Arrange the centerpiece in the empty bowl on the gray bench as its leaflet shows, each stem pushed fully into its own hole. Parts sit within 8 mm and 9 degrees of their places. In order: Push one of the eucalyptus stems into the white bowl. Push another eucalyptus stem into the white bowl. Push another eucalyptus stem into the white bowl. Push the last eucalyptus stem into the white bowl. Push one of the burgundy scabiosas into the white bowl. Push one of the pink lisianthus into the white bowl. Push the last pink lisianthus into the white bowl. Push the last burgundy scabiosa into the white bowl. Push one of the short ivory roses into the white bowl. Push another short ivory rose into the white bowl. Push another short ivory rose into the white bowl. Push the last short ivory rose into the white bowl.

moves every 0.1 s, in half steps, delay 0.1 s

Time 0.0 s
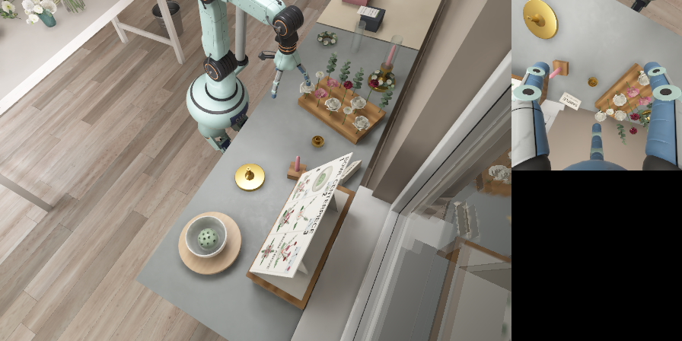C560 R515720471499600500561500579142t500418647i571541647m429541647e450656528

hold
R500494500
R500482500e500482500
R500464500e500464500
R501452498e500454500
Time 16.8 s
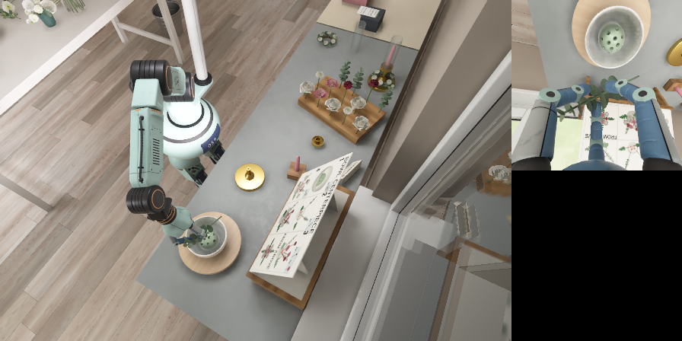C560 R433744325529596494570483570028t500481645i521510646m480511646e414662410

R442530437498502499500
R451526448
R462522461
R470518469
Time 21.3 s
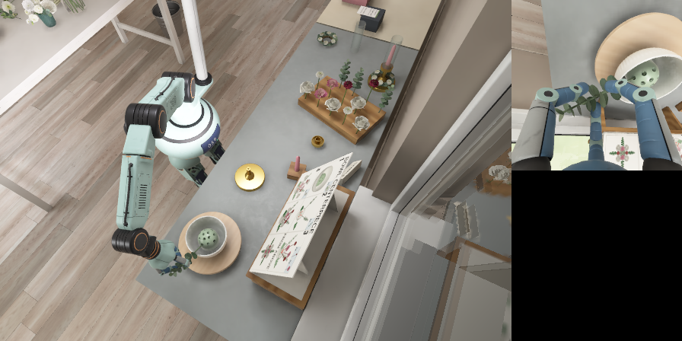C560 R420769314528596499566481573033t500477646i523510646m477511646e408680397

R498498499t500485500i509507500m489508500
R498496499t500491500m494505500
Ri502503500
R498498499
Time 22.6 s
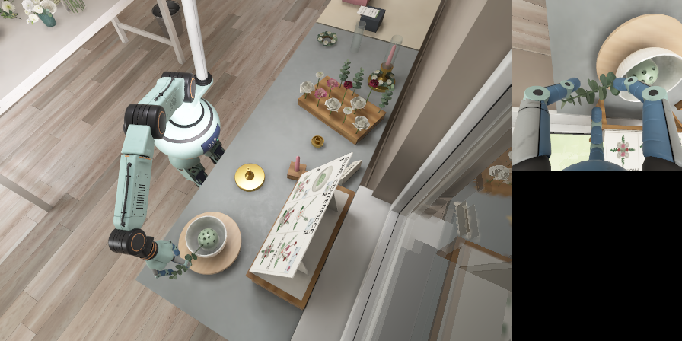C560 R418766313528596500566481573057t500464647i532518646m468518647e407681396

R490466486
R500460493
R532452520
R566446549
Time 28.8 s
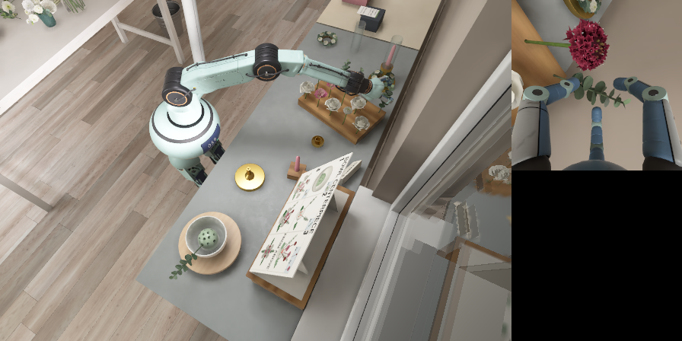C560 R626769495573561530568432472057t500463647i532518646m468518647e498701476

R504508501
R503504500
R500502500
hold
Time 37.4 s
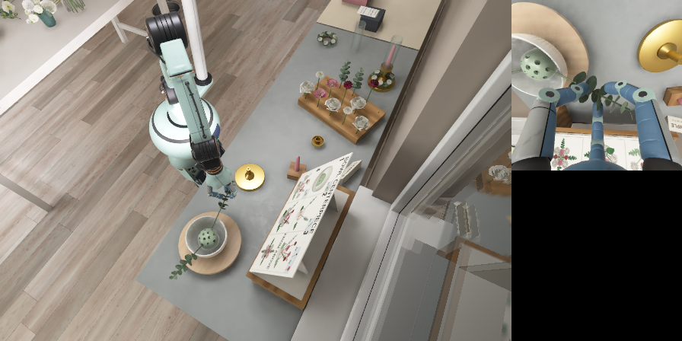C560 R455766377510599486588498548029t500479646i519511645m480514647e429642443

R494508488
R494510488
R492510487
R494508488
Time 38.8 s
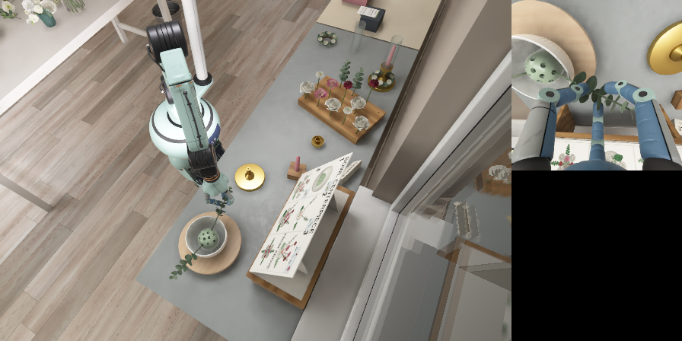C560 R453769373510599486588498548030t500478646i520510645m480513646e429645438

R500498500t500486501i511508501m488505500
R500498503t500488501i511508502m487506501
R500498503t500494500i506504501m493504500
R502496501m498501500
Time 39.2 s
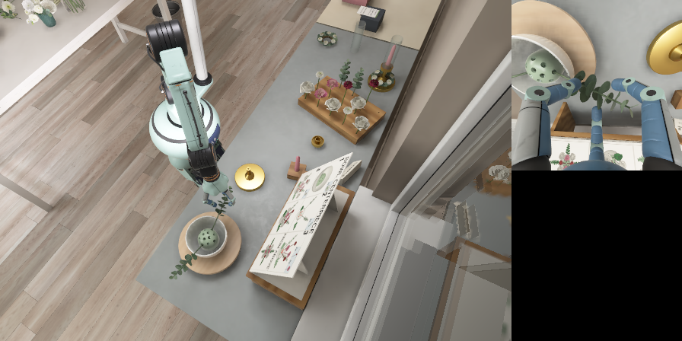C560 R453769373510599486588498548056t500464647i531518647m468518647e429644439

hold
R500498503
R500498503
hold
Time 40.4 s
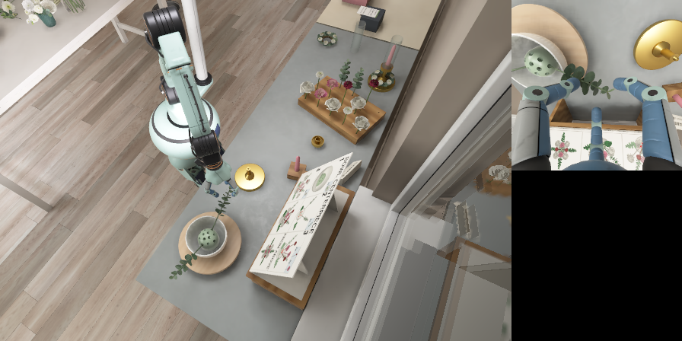C560 R458760382510598486588498548057t500463647i531518647m468518647e427640450

R567476572506502495500
R580476581509504491500
R583478586511504491500
R585480588513504492500
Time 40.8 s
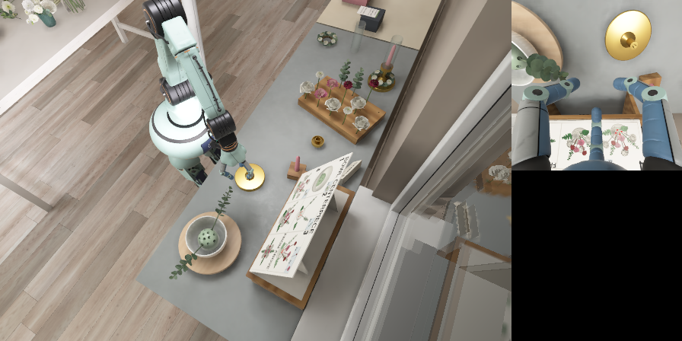C560 R474754399514599491589492546058t500463647i531518647m468518647e427637459

R588482587514504490500
R588484587514502488500
R588484587514502488500
R585484588515504489500
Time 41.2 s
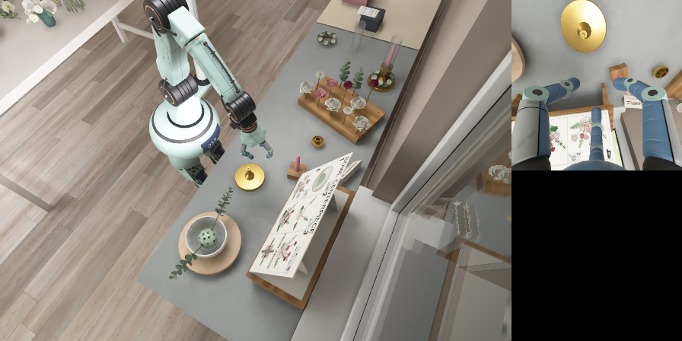C560 R493750418520598499589482542058t500463647i531518647m468518647e428637464

R587486589517504490500
R588488587515504489500
R589488588515504489500
R588490587515504489500
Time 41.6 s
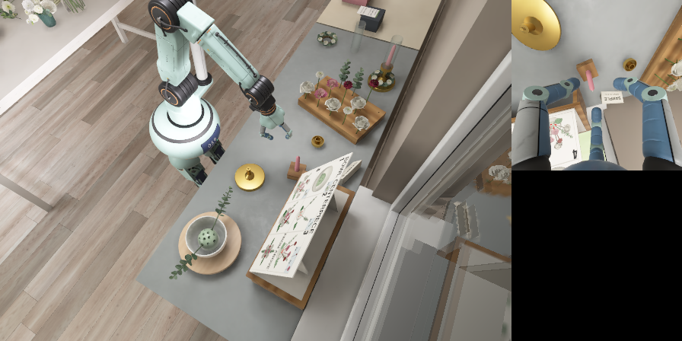C560 R510748435526596507589474537058t500463647i531518647m468518647e430637465

R586492586518504488500
R589492588518504488500
R589494585517502490500
R589496588518502488500
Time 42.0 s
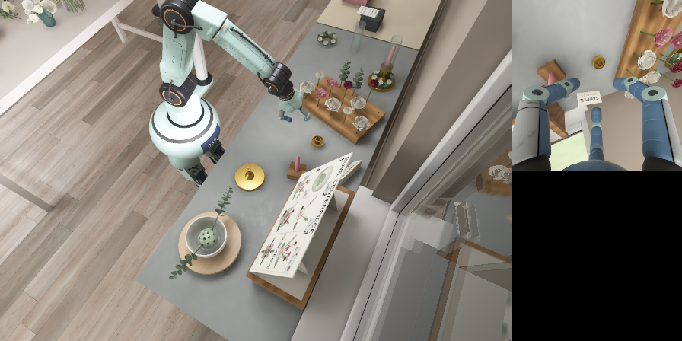C560 R531746457533593518588463530058t500463647i531518647m468518647e440640466

R589496588518504488500
R589496585517504490500
R591498587517504490500
R589502585517504490500
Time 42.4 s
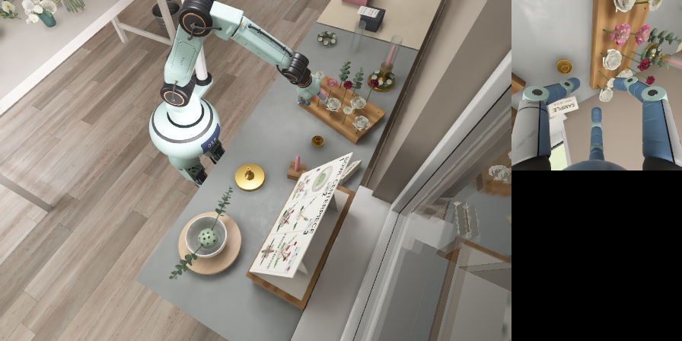C560 R550745476539588527586454523058t500463647i531518647m468518647e452645468

R591504587518504488500
R589506585517504490500
R589508585517504490500
R592512585517502490500
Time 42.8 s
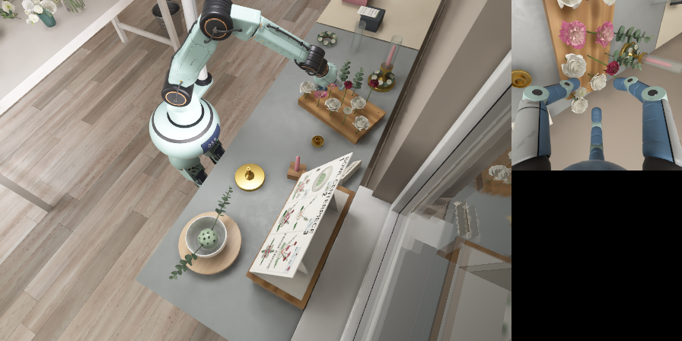C560 R567746493545582535584448515058t500463647i531518647m468518647e462651471

R590516584517502490500
R584520579516504492500
R576522569513504492500
R564524555512502494500
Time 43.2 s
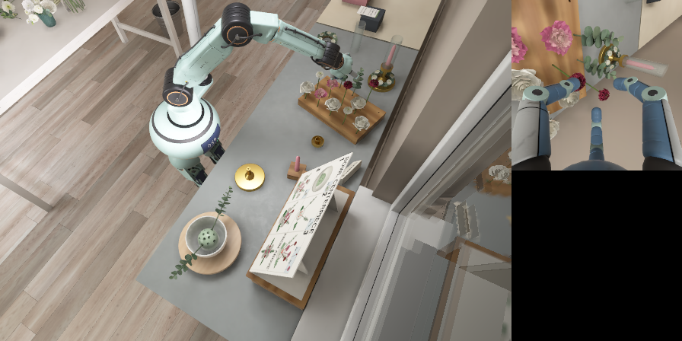C560 R586749511550576543581442507058t500463647i531518647m468518647e475662477

R550526540512502494500
R533524523
R518518513505502496500
R508512506
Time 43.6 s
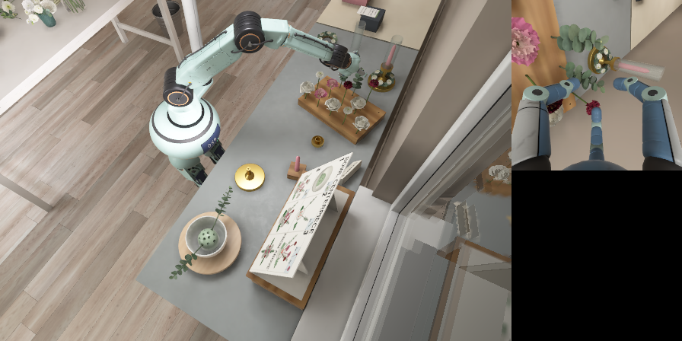C560 R595754520552571547580440502058t500463647i531518647m468518647e484673481

R504508501
R503504500501500498500
hold
hold
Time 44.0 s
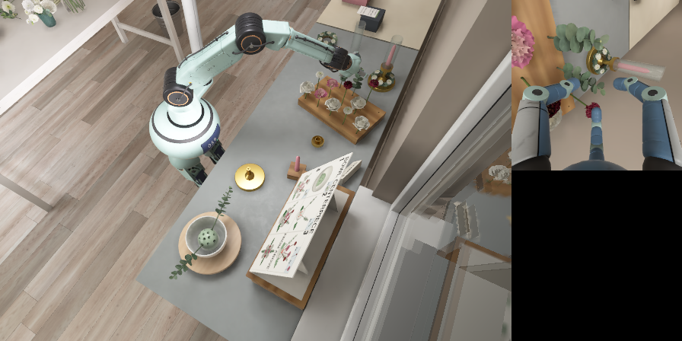C560 R596755520553570548579439501058t500463647i531518647m468518647e485674481

hold
hold
R503514502
R507530507
R510540510
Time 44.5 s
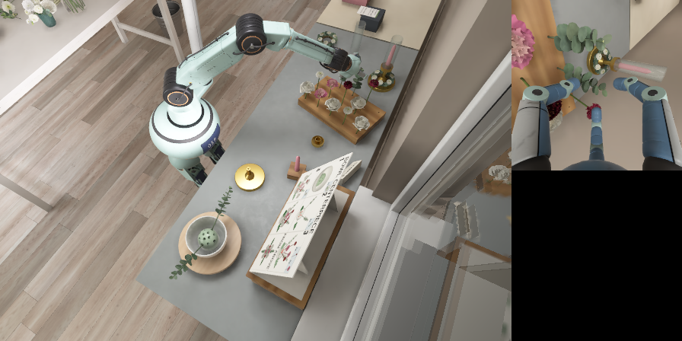C560 R597759521553570548579439501058t500463647i531518647m468518647e486676482

R510544510
R509540509
R508534506
R505526503
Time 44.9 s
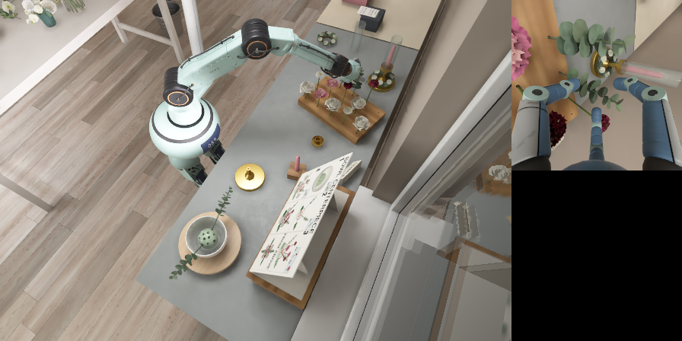C560 R599767523553570548579439502058t500463647i531518647m468518647e490681483

R503520502
R503512502
R503510502
hold
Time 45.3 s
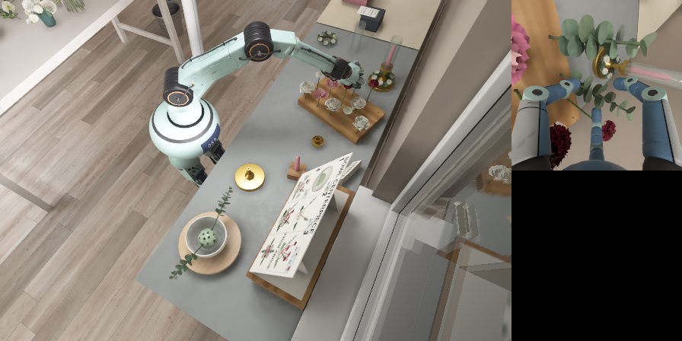C560 R599770523553570548579439501058t500463647i531518647m468518647e491683483

hold
Rt500506500i494497500m505497500
Rt500512500i489494500m510494500
Rt500512500i489494500m510494500
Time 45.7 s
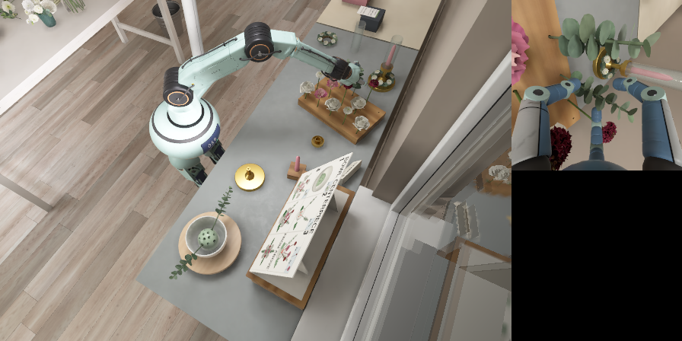C560 R599771523553570548579439501052t500466647i529517647m470517647e491684483

Rt500512500i489493500m511494500
Rt500509500i497498500m511494500
Rt500501500i497497499m507497500
Rt500502498i492494496m504499497
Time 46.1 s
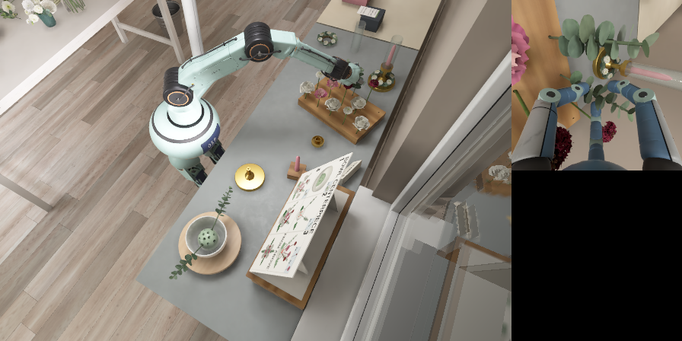C560 R599771523553570548579439501031t500479647i523514649m480510648e491684483

R502502501t500505496i486491493m507498495
Rt500509496i484490492m509498494
Ri486490493m508499496
hold
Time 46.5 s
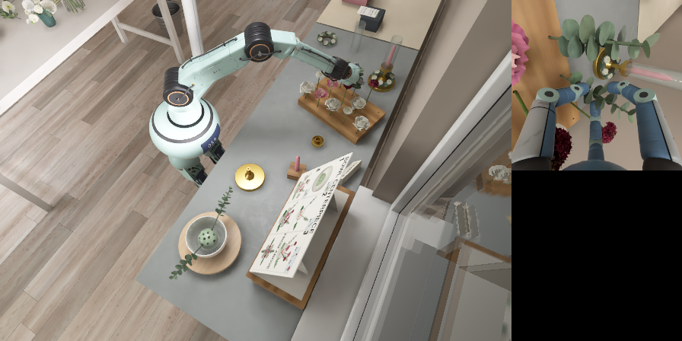C560 R599771523553570548579439501028t500479646i520514647m482508645e491684483

Ri488488494m507500498
Rt500507497i491489495m505501499
R500500500i492489495m504501499
R500492500t500508497i491488495m505500499
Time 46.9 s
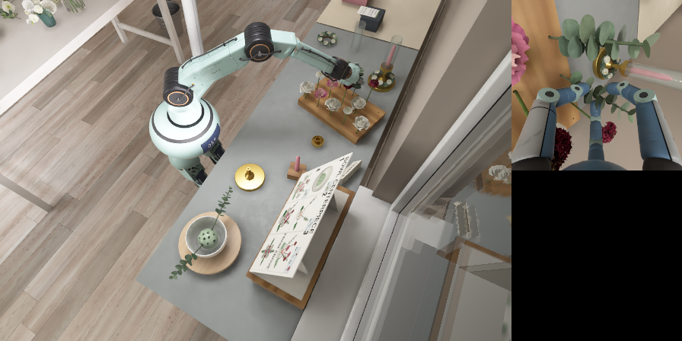C560 R599771523553570548579439501027t500479646i520514646m482508645e491684483

R500484500t500508496i490487494m506500498
R500476500
R501472498
R501464498
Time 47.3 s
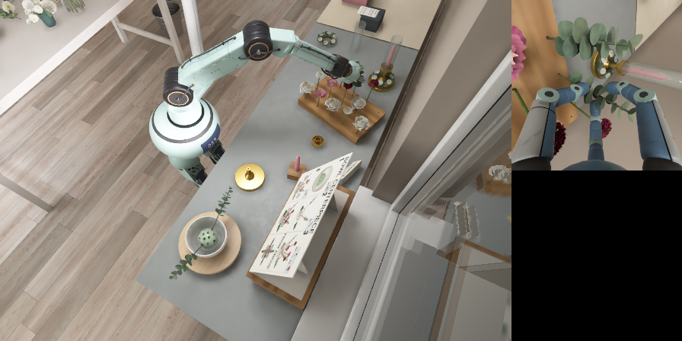C560 R599767523553570548579439501027t500478646i521513646m483507645e490682483

R501458498
R500448500i490487495m505502499
R500438497t500507497i492488495m502502500
R499422494t500506498i493490497m500503501
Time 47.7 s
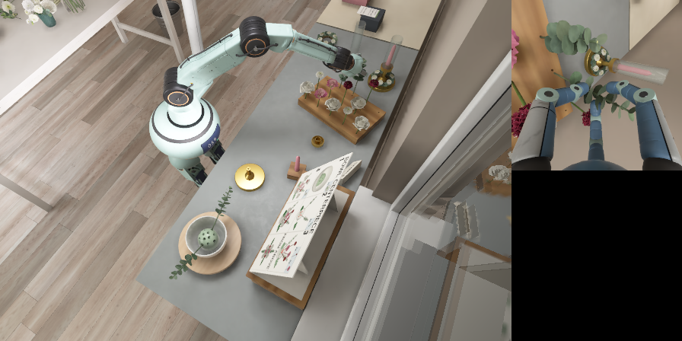C560 R600756523553570548579439501027t500478646i521513647m483508644e488678483

R498408486i493490496
R493396473t500507497
R486392458i493496497m503498499
R477394442
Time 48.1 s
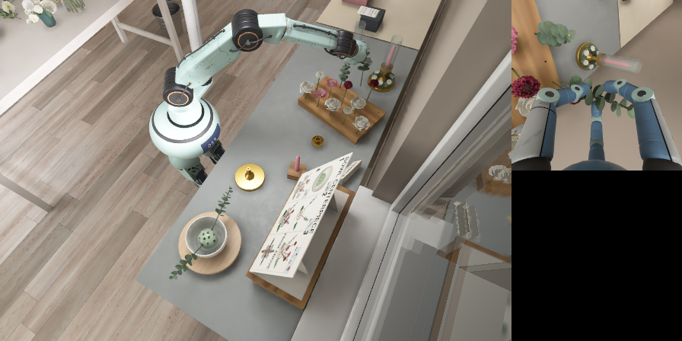C560 R598736519553570548579439501026t500480645i520508646m481511646e483670481

R469406429t500506498i493498498m506495497
R460422418i492498498m508493496
R455438409t500507497i492498497m509493495
R446450403t500508497i491497497m510492495
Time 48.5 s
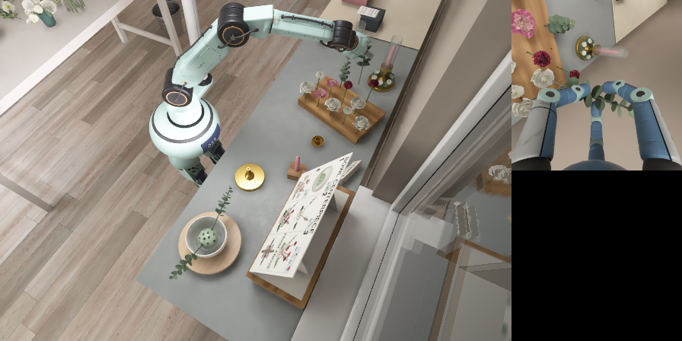C560 R590715499554570548579439501025t500481645i518508646m480510646e470657472

R439464403
R433474401498502499500m510492495
R430484401497506498500
R426492401497508498500
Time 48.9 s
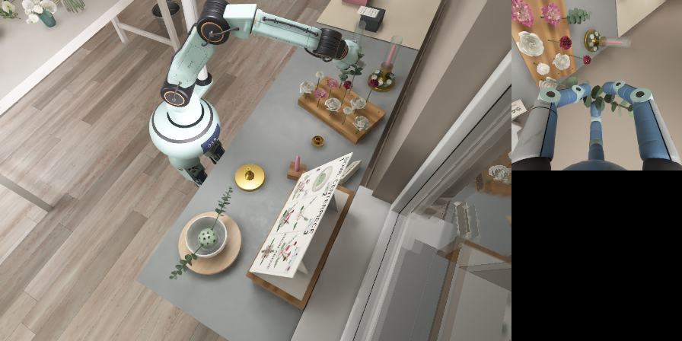C560 R576708478556569546578437500024t500481645i518509646m480509646e457648465

R422498403498510496500
R420502406498510496500i491497496m510492495
R417508409496512495500
R413512411496512495500
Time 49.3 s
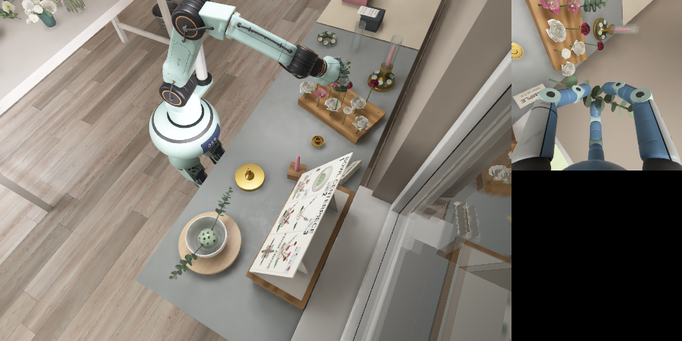C560 R560708459561568541576435495024t500481645i517509646m480509646e446643463

R412514413497514493500
R412518417496514492500
R409522418497516490500
R408524422497516490500i492497497
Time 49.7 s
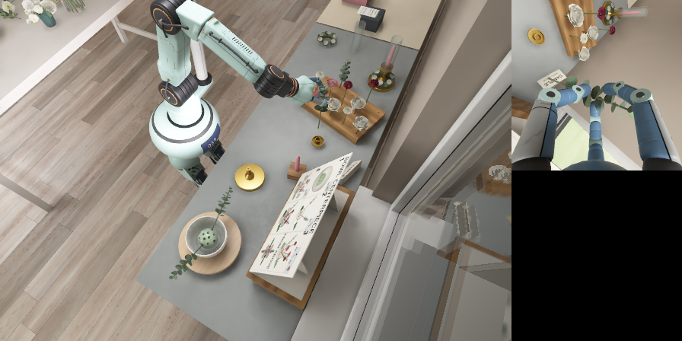C560 R538712438571563532569429488024t500482645i517509646m479509646e429637464

R409526425495516489500
R406528425495518487500
R405530427496518485500
R403532429497520483500
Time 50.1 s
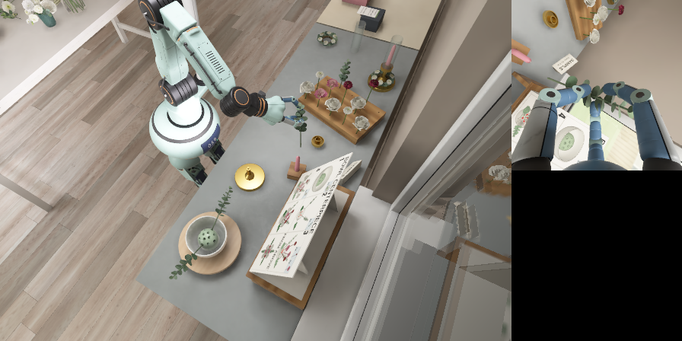C560 R518717422581555521559421481024t500482645i517510646m479509646e422635466

R402532430497520483500
R403532436497520483500
R402534438498520482500
R403536440497520480500
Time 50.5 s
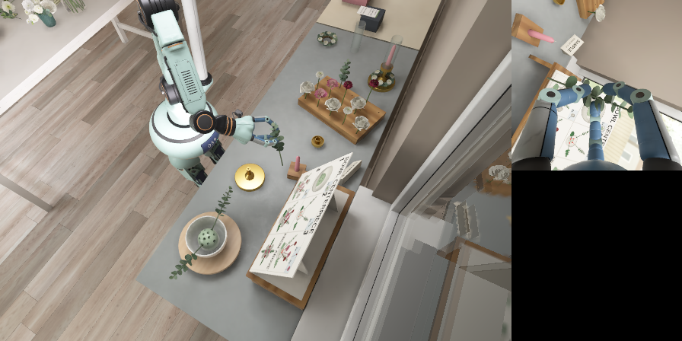C560 R500722409589545509546415475024t500482645i517510646m479508646e421635464

R401538439498520479500i492498497m511492494
R401536442498520479500
R400538444499520477500
R399538445499520477500
